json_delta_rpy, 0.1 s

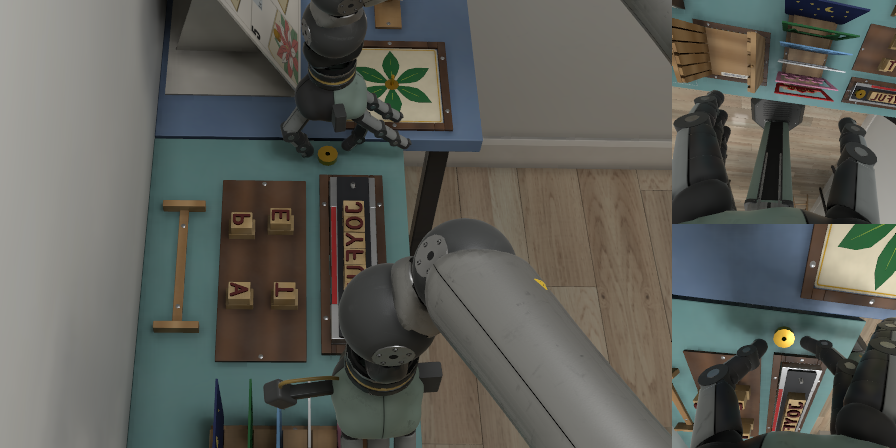R 469 -536 28, -1 0 -100, -99 -13 1, 38, tips 0 -29 145, 23 101 131, 0 27 147, -23 100 131. L 485 -28 250, 0 0 -100, 0 -100 0, 126, tips 0 76 145, 23 -74 147, 0 -74 147, -23 -74 147. Base. Camera 597 361 1214, -9 -54 -84, -99 9 5

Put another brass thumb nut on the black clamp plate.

{"right": {"position": {"x": 0.0, "y": 0.3, "z": -4.1}}}
